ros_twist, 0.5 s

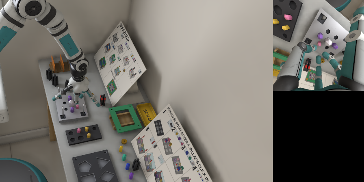R 496 90 101, 0 0 -100, 40 92 0, 25, tips 0 -21 146, 113 -36 129, 12 17 146, -12 17 147, -108 -35 133. Base. Camera 204 -952 1335, 36 60 -72, 92 -36 15

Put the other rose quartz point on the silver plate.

twist: {linear: {x: -0.037, y: -0.184, z: 0.016}, angular: {x: 0.00, y: 0.00, z: 0.00}}
gripper: {position: 0.025}
thumb: {thumb_x: 0.000, thumb_y: 0.000, thumb_z: 0.000}
index: {index_x: 0.000, index_y: 0.000, index_z: 0.000}
middle: {middle_x: 0.000, middle_y: 0.000, middle_z: 0.000}
ring: {ring_x: 0.000, ring_y: 0.000, ring_z: 0.000}
little: {little_x: -0.001, little_y: 0.000, little_z: 0.000}
cmd_vel: {linear: {x: 0.000, y: 0.000}, angular: {z: 0.000}}
